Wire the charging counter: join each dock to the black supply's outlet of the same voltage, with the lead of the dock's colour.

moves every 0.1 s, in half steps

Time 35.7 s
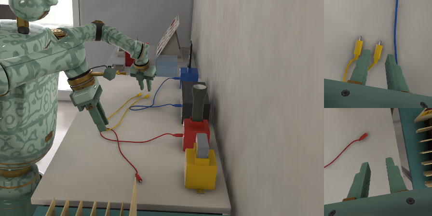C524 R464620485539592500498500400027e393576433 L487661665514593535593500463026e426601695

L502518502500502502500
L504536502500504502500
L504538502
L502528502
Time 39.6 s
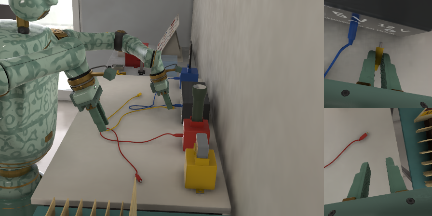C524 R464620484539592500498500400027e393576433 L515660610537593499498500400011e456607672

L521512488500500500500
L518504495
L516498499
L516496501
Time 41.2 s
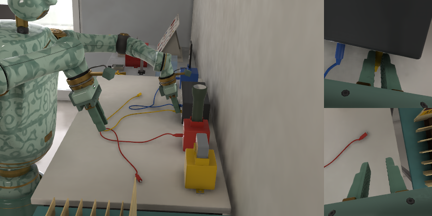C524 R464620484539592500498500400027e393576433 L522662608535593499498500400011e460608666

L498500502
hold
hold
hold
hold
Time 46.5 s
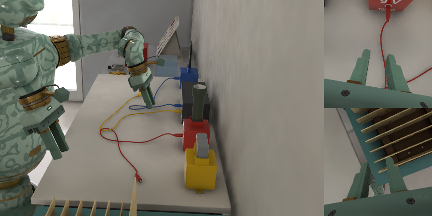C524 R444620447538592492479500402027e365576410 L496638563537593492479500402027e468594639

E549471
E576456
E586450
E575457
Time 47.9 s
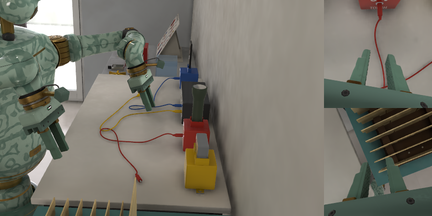C524 R443620447538592492479500402027e365576410 L495639558536593488469500405027e470595637

L489518408500536500500
L486522393500536500500
L483524381498536499500
L482524379498536499500
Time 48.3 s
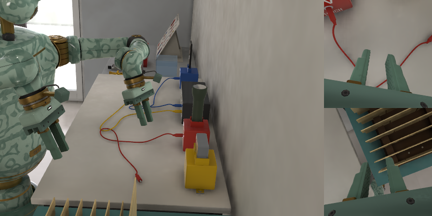C524 R444620447538592492479500402027e365576410 L492644535531593480444501417027e478599619

L484524379497536501500
L484530379497536501500
L484538386498536499500
L487546408498536499500
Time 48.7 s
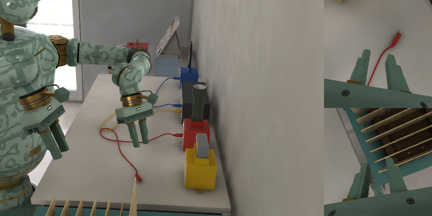C524 R444620447538592492479500402027e365576410 L489651509524593472424500435027e481606597

L489550434498536499500
L494544458498530499500
L498534474498524499500
L498518487498514499500
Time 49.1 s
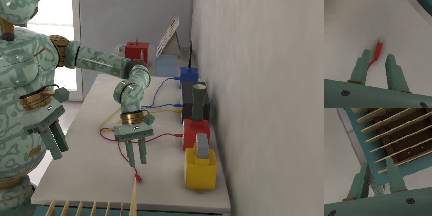C524 R444620447538592492479500402027e365576410 L487660499517593467411500454027e479615589

hold
hold
hold
L502520501500502500500
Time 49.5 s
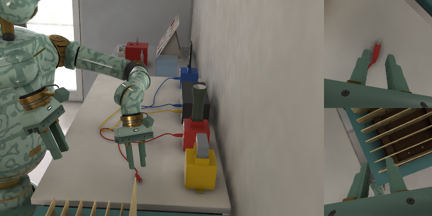C524 R443620447538592492479500402027e365576410 L487661498516593466410500456027e479615589

L503538499500504500500
L503536499500504500500
L501526498
L498518499
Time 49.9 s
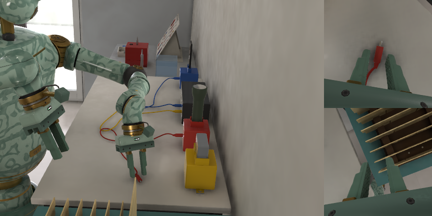C524 R444620447538592492479500402027e365576410 L487669498515593466409500458027e478620589

L500512500
hold
hold
L498498499498500499473
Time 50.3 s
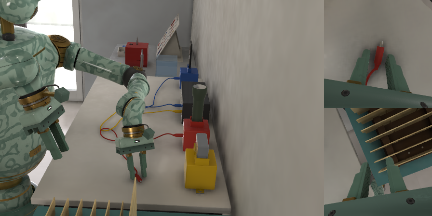C524 R444620447538592492479500402027e365576410 L488670497515593466409500458027e477621589

hold
hold
hold
hold
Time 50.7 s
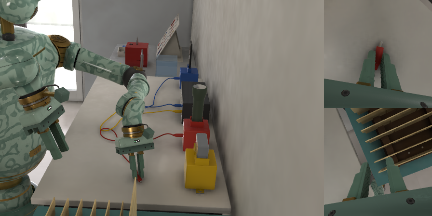C524 R444620447538592492479500402027e365576410 L488670497516593466409500458010e477621589

hold
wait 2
L499476502500496500500
L499450504500492500500
L502428515500486500500
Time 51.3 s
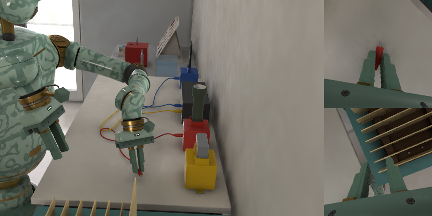C524 R444620447538592492479500402027e365576410 L488663498517593466411500454010e478618589

L504418533500480500500
L511436571502476501500
L517464606502476501500
L522486624500476500500
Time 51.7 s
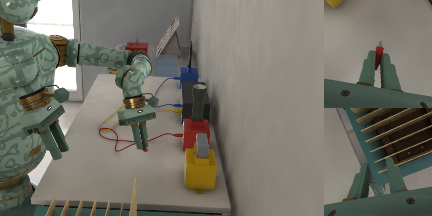C524 R444620447538592492479500402027e365576410 L491651515523592469420500440010e480608602

L523496627502476501500
L521500626502476501500
L521500626502476501500
L522500629502474501500
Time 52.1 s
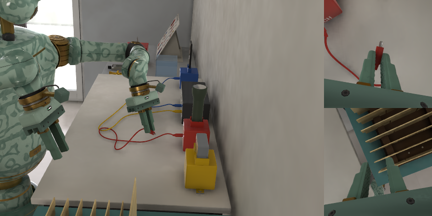C524 R444620447538592492479500402027e365576410 L496651543528592474432500426010e475607626

L522500629502474501500
L520500628500476500500
L520500628500476500500
L523500627502476501500
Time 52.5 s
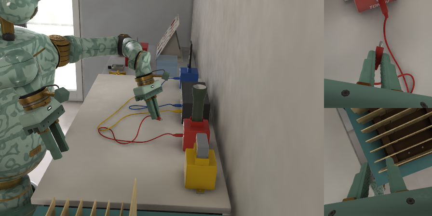C524 R444620447538592492479500402027e365576410 L501651570532592479447499415010e462605648

L523500627502476501500
L521500626500476500500
L522498624500476500500
L522498624501476498500
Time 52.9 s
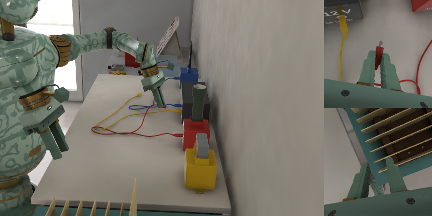C524 R443620447538592492479500402027e365576410 L506651598535592485463499407010e445601663

L520498624501476498500
L520500622502476501500
L521498618502476501500
L519498605500474500500
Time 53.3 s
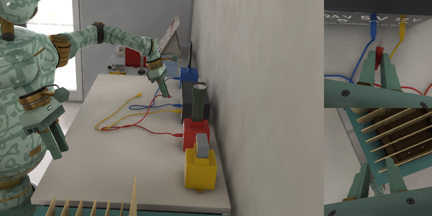C524 R443620447538592492479500402027e365576410 L510651621537592492478500402010e431598670

L515498586501474498500
L510498562501476498500
L508500542500478500500
L504500522502486501500
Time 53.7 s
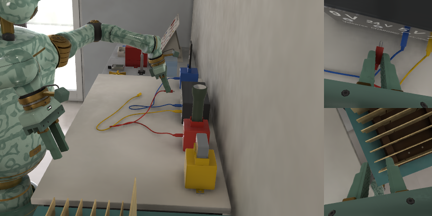C524 R443620447538592492479500402027e365576410 L513651637539592499498499400010e427596671

hold
hold
hold
hold
L502512521
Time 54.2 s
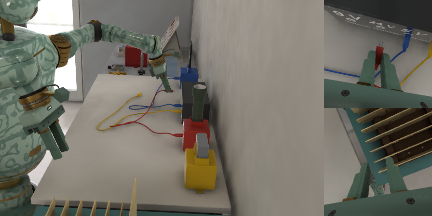C524 R444620447538592492479500402027e365576410 L513651637539592500499500400010e427596671

L505528544
L507538559498502499500
L508540561e488506505
L512530548
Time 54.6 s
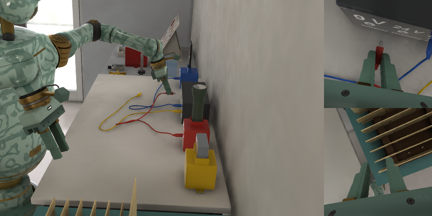C524 R444620447538592492479500402027e365576410 L514659649538592499498499400010e425596672

L518518531
L518510516
L517502505
L516500501
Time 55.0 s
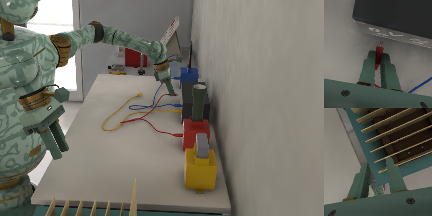C524 R444620447538592492479500402027e365576410 L518662653538592499498500400010e428597671

L515498500
L515498498
L515498498
L517498499
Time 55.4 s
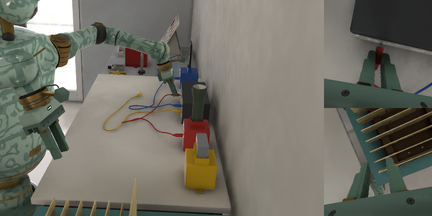C524 R443620447538592492479500402027e365576410 L521662653538593499498500400010e431598670

L521498498
L526498498
L526498498
L525498500
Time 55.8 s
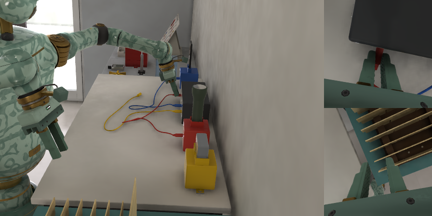C524 R443620447538592492479500402027e365576410 L523662653536593499498500400010e434599669

hold
hold
hold
L509500499
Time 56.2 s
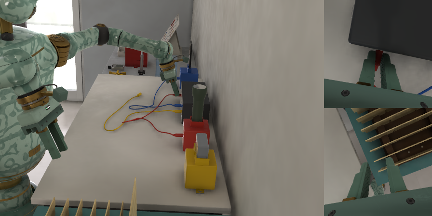C524 R443620447538592492479500402027e365576410 L523662653536593499498500400010e434599669

L498500499
L496500499
hold
hold
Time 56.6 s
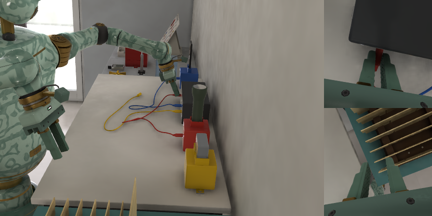C524 R443620447538592492479500402027e365576410 L523662653538592500498500400010e432599670

L499500497500500500516
hold
hold
hold
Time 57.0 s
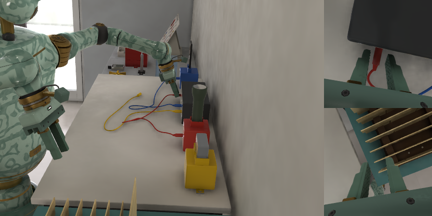C524 R443620447538592492479500402027e365576410 L523662653538592500498500400026e432599670

L496486501
L487466500
L474452502498494499500
L460446508500484500500
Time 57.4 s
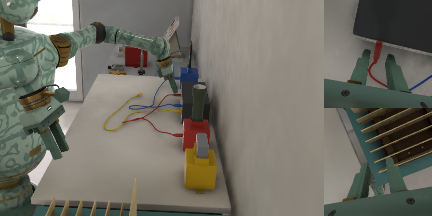C524 R444620447538592492479500402027e365576410 L520656653539592500500500400026e428597671

L449454515500470500500
L440472519500456500500
L434486523499450502500e453488510
L431496526499450502500e453490508
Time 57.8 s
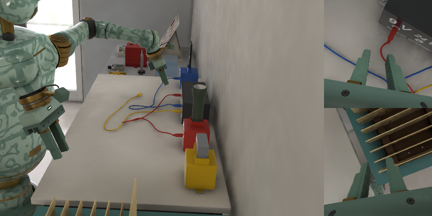C524 R443620447538592492479500402027e365576410 L507649657537592511529500404026e418594674

L430504528499448502500e454486506
L430506528499448502500e457480503
L433510527501448503500e461482503
L435516526499448502500
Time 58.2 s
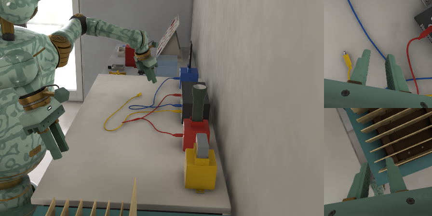C524 R443620447538592492479500402027e365576410 L492650663530592524564500423026e408590675

L440528525499450502500
L444540524499450502500
L454542519500454500500
L467538511500466500500
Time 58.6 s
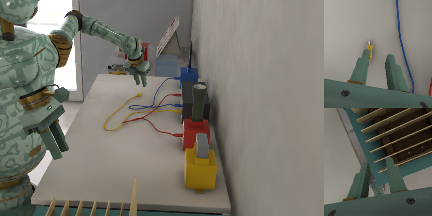C524 R443620447538592492479500402027e365576410 L481658668519593533587499451026e404586674

L481524507499480502500e504506501
L493510502
L500502500500498500500
hold
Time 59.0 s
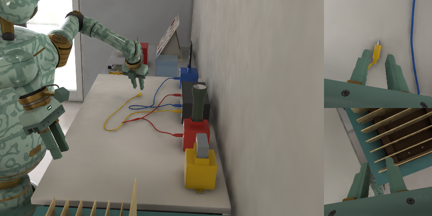C524 R443620447538592492479500402027e365576410 L478661669515593534591500460026e405587675

hold
L499518502
L501538504500498500500
L501538503
